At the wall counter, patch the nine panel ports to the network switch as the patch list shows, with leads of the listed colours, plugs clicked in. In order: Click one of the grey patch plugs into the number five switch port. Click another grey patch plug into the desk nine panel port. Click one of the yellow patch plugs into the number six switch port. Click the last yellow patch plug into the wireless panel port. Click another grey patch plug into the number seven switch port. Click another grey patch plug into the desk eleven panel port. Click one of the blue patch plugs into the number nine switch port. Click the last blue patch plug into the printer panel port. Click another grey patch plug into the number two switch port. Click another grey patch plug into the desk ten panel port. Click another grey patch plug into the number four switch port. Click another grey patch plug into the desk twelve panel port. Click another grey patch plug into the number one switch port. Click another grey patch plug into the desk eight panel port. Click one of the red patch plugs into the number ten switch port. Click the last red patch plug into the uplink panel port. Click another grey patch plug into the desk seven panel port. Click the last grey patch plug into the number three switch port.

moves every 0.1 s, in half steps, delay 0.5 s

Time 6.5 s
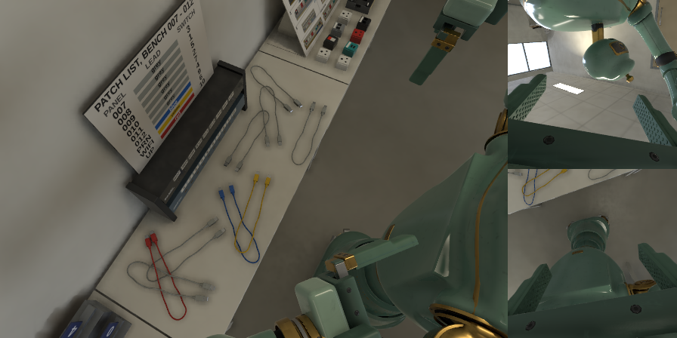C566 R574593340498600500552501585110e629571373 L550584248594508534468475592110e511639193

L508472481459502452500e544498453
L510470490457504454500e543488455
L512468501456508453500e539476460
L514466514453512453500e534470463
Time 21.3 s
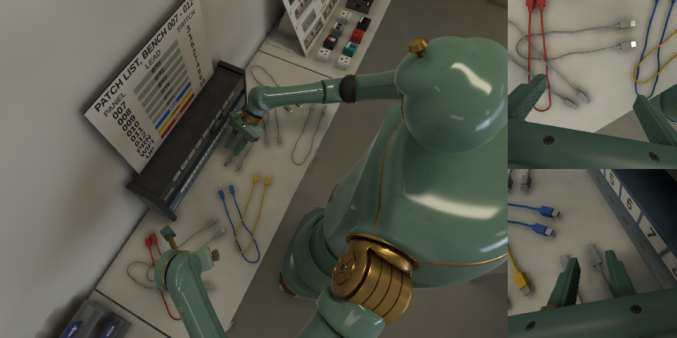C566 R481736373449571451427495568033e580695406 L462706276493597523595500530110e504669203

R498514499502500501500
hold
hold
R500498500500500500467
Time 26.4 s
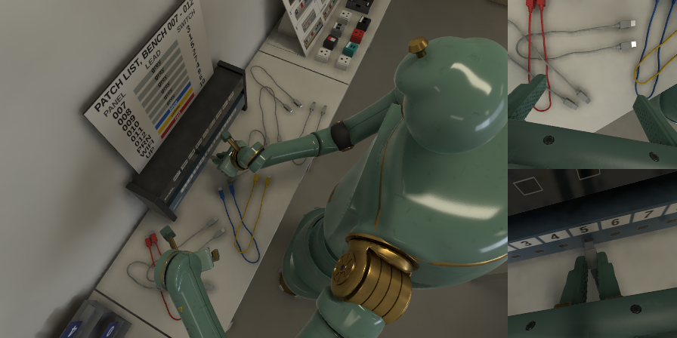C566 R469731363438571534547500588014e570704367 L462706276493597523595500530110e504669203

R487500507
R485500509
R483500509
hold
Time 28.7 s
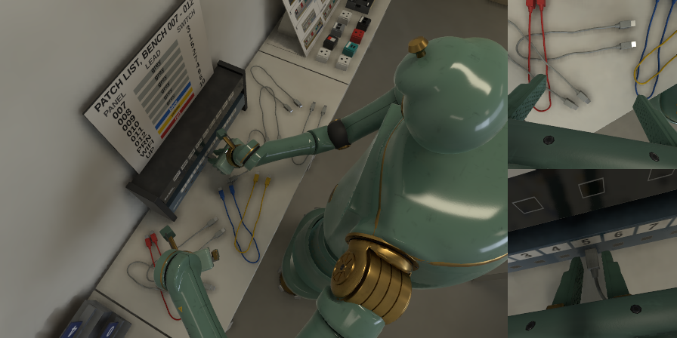C566 R466731364437570534547500588025e568702368 L462706276493597523595500530110e504669203

R532482485500464500500
R525494487500460500500
R520498488500460500500
R519502489500458500500
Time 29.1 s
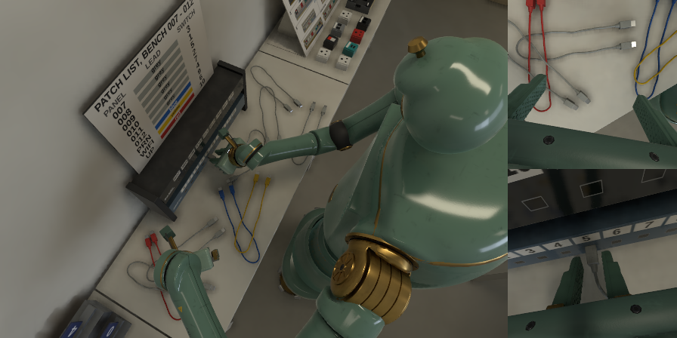C566 R469727363437570533546500589025e570704367 L461707276493597523595500530110e504669203

R519502489500458500500
R520502490498458499500
R520502490498460499500e512482563
R520500490500460500500
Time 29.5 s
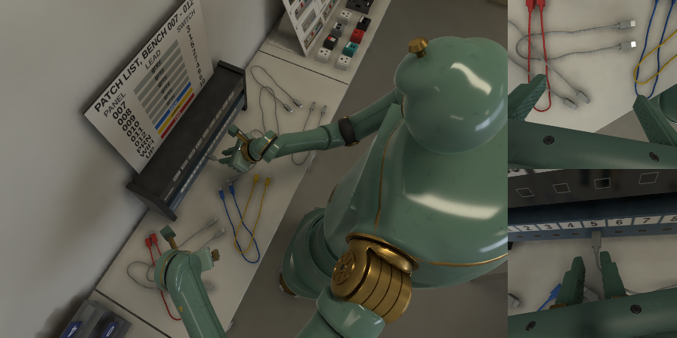C566 R476722359431570518525500597021e577706374 L462706276493597523595500530110e504669203

R517502491500458500500
R517502491498458499500
R519514489498460499500
R517532491500462500500
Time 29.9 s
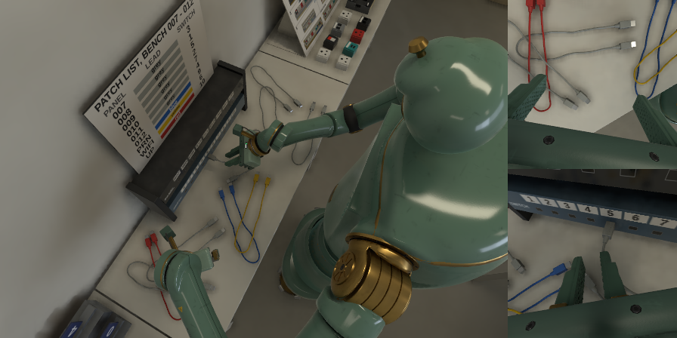C566 R480723357429570498496500600021e581705386 L462706276493597523595500530110e504669203

R513556493500470500500
R507578498
R503570500
R503536500
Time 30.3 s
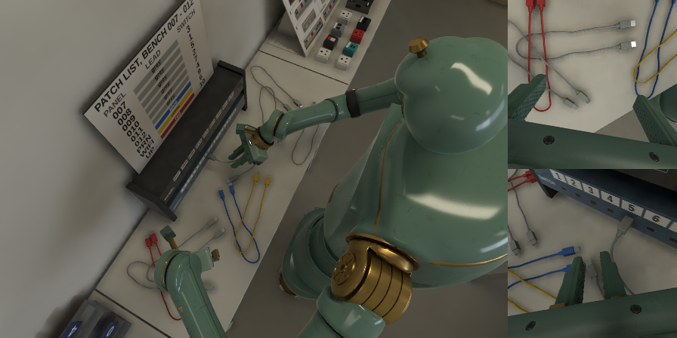C566 R484723355433571477468500595021e583701398 L462706276493597523595500530110e504669203

R500508500
hold
hold
R503516502
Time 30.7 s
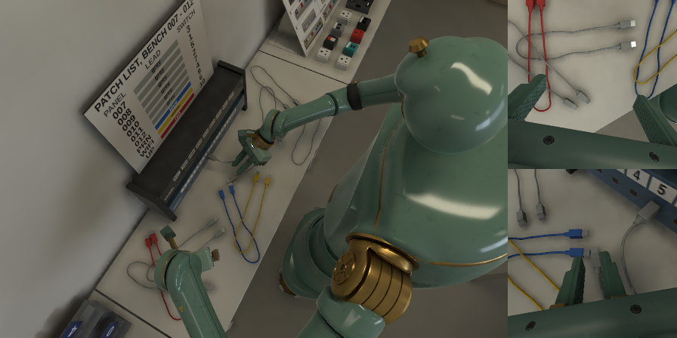C566 R486734353439571465449500586021e585699402 L462706276493597523595500530110e504669203

R503532505
R502538504
R497530500
R491520493
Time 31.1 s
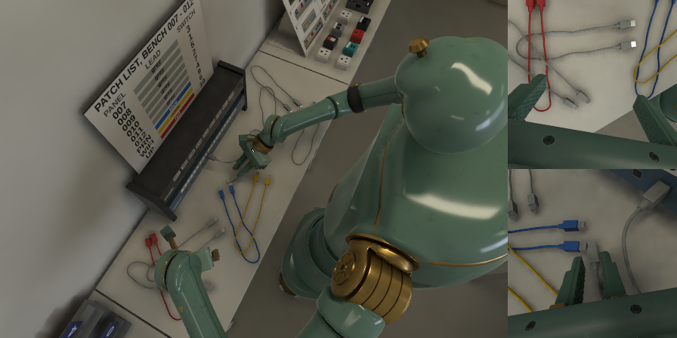C566 R486739353439571465450500586021e586700400 L462706276493597523595500530110e504669203

R484508488
R480502487500498500500
R481500488
R488498493
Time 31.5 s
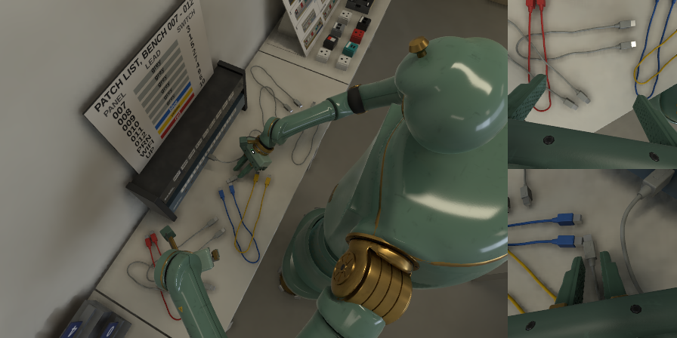C566 R486744354439571465450500586021e586701400 L462706276493597523595500530110e504669203

hold
hold
R500500500500500500479
R500500500
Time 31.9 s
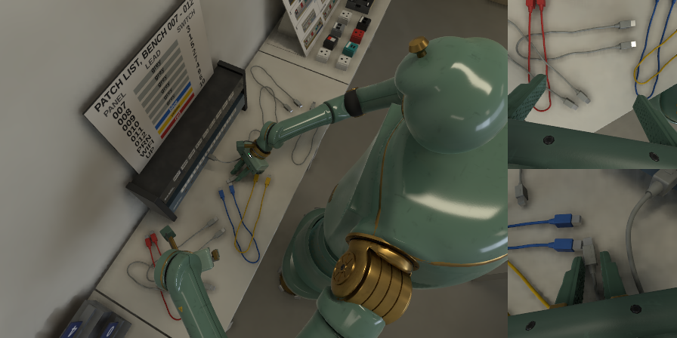C566 R483747352439571464449500586021e583701397 L462706276493597523595500530110e504669203

hold
hold
hold
hold
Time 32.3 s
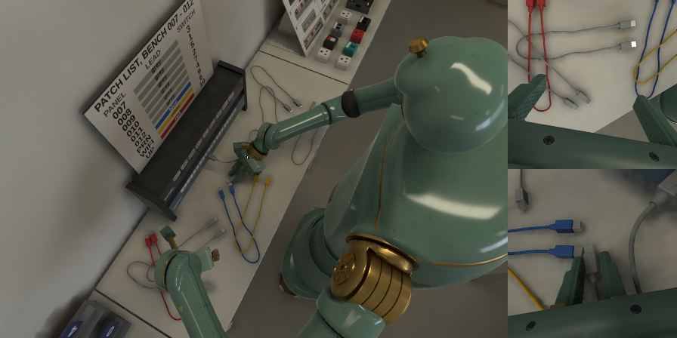C566 R482746351439571464449500586021e582701396 L462706276493597523595500530110e504669203

Re497494510
Re488480529
Re479468540
R502500501500500500500e475462541
Re472460539
R502490501500502500500e477464533
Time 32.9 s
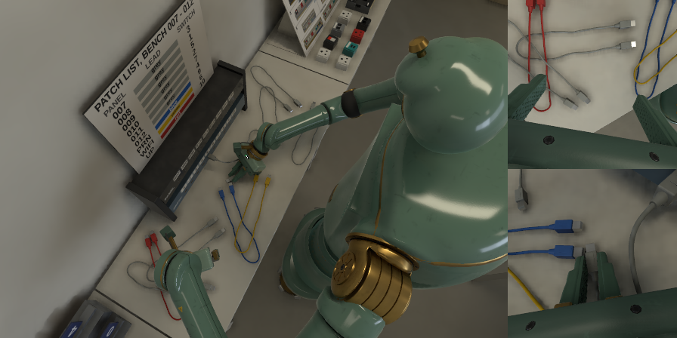C566 R482747351439571464449500586014e582701396 L462706276493597523595500530110e504669203

R502460501500510500500e490478523
R500426500500516500500e499490514
R500402500500514500500e497488513
R497398498500512500500
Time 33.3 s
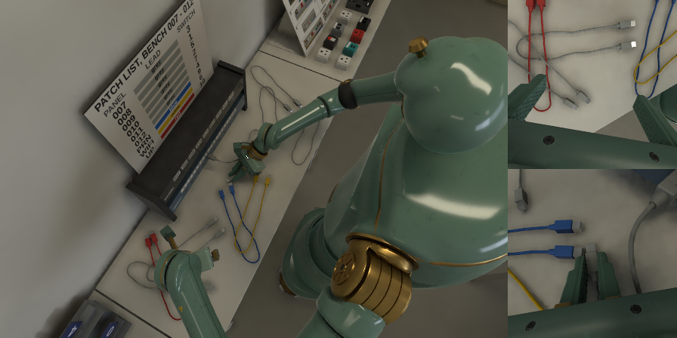C566 R481746351439571464449500586014e578696403 L462706276493597523595500530110e504669203

R488408496500522500500
R482424494500532500500
R479442491500538500500
R480454490500540500500
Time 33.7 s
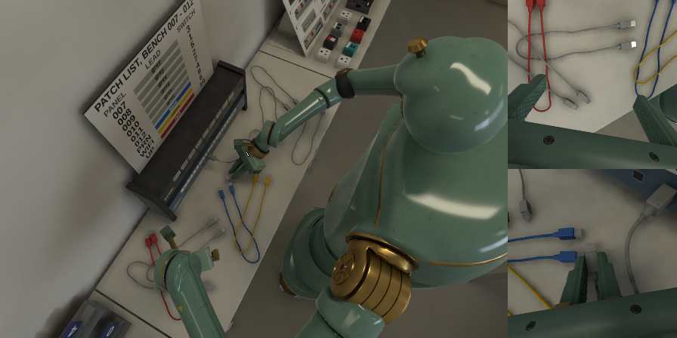C566 R482739351437570468455500589014e576691408 L462707276493597523595500530110e504669203

R482460491500540500500
R481462492502538501500
R481462492502538501500
R479460491500540500500
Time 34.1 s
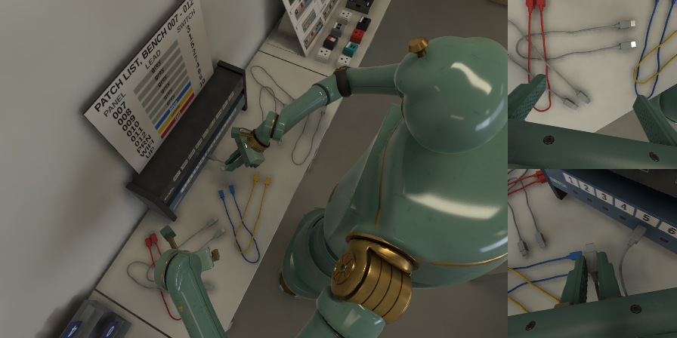C566 R480720351433570478469500595014e572689407 L462706276493597523595500530110e504669203

R482462491500540500500e462500429
R482462491501540498500e463496428
R481462492503538500500
R481470492502536501500
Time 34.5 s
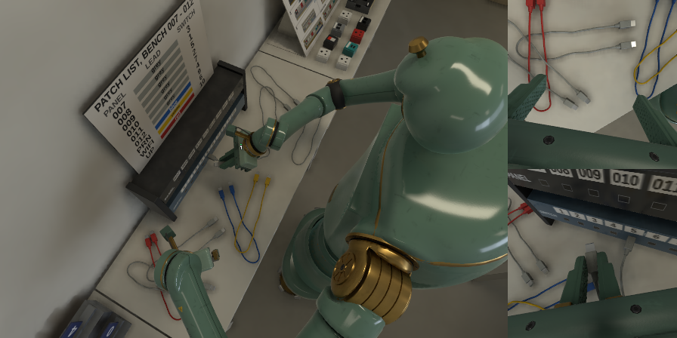C566 R476712349429571497496500600014e566692397 L462706276493597523595500530110e504669203

R483492492502532501500
R482514496500524500500
R479532504500514500500
R479536511
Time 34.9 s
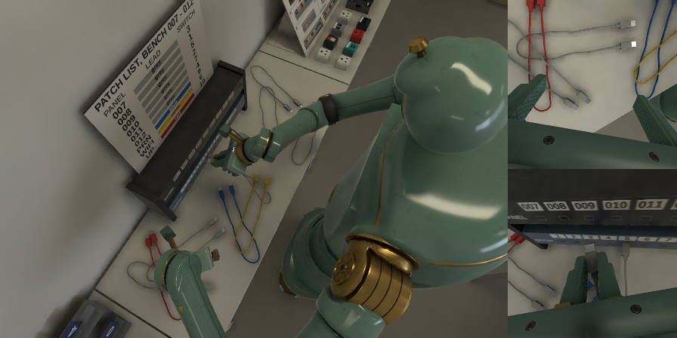C566 R471704348431571516524500597014e558693383 L462706276493597523595500530110e504669204

R487524510
hold
hold
hold
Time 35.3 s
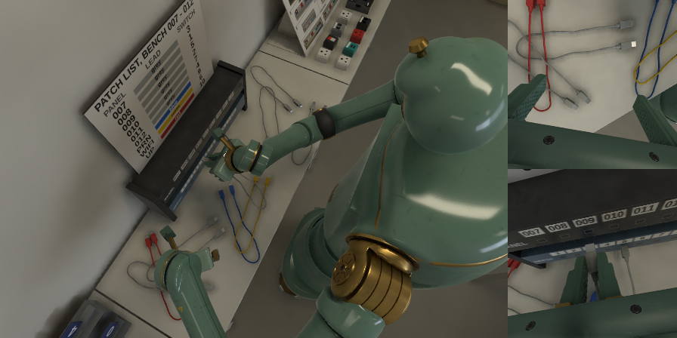C566 R467702346437571532545500589014e553691370 L462706275493597523595500530110e504669204

hold
hold
R497500500
R494502501
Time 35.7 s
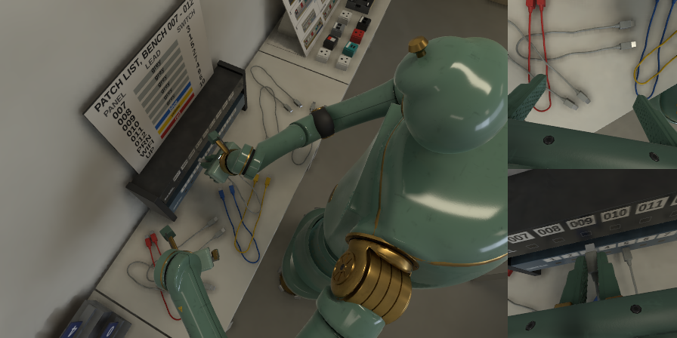C566 R464707348438571534547500588014e553690371 L462706276493597523595500530110e504669203

R490502503
R489500504
R489500504
R490500503e493490509
R492500504
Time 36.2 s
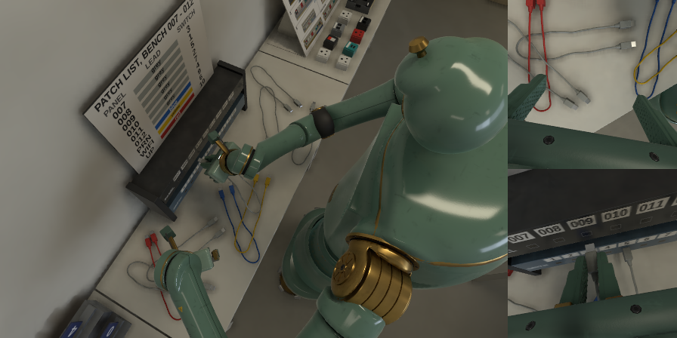C566 R464707348438571533547500588014e552690371 L462706276493597523595500530110e504669203

R491500505
R491500505
R491498505
R489498507
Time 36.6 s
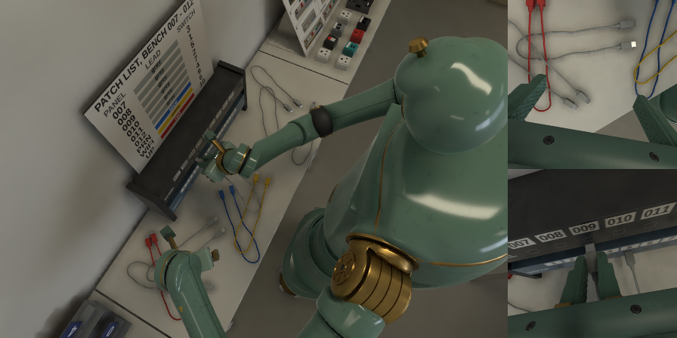C566 R461708349438571533547500588014e551689371 L462706276493597523595500530110e504669203

R487502507
R485502506
R487502507
R483502509
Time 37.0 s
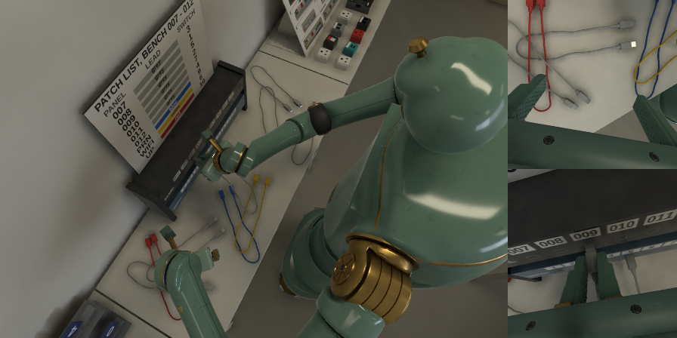C566 R460708350438571534547500588014e550687372 L462706276493597523595500530110e504669204

R480502510
R487502507
R495502503
R499502502
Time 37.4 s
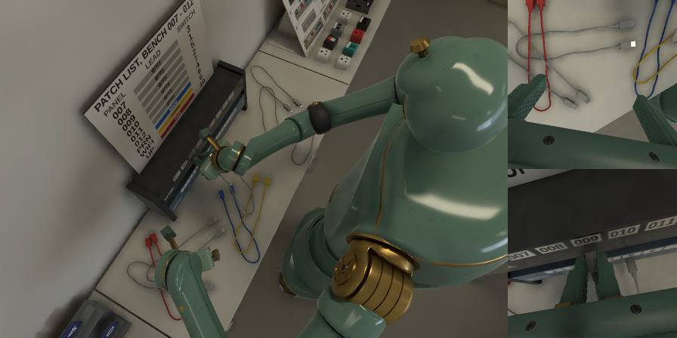C566 R458708351438571534547500588014e549686372 L462706276493597523595500530110e504669203

R501502498
hold
hold
R501500498
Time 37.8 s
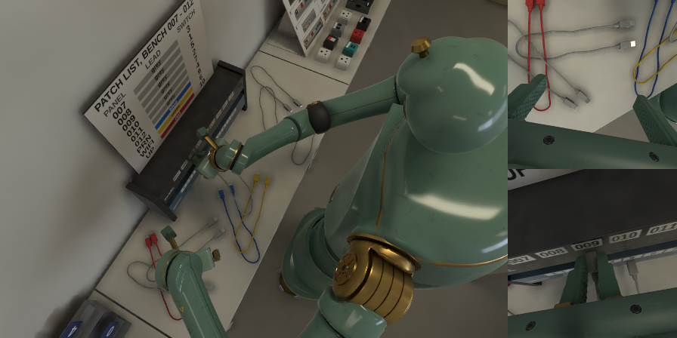C566 R457707351438571533547500588014e548685372 L462706275493597523595500530110e504669203

R504500498
hold
hold
hold
R503498500500500500500
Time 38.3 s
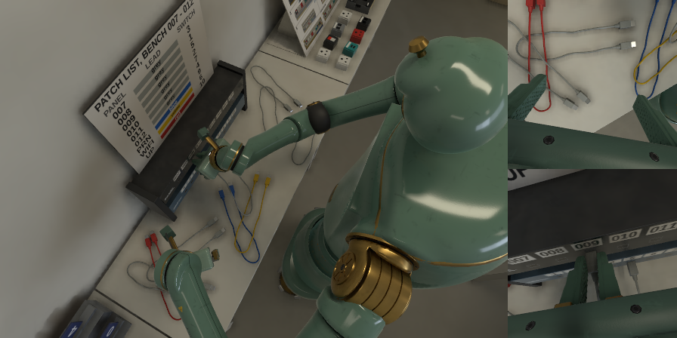C566 R457708351437570534547500588014e548686373 L462706276493597523595500530110e504669204

hold
hold
hold
hold
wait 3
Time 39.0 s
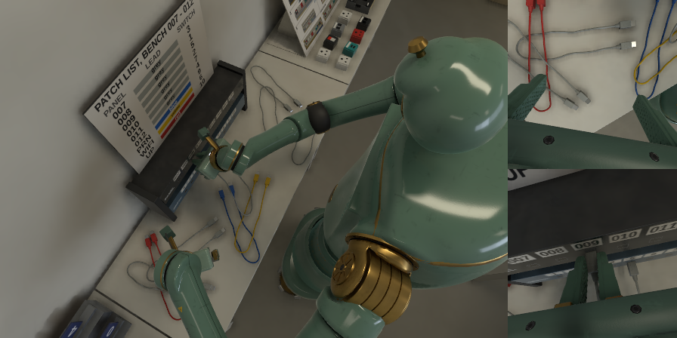C566 R457708351437570533547500588014e549686373 L461706276493597523595500530110e504669203

R503498500500500500511
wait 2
R500500500
L505500509502502501460
L523508541509506502460
L543514575515508504460
L552516592519510505460e510560539
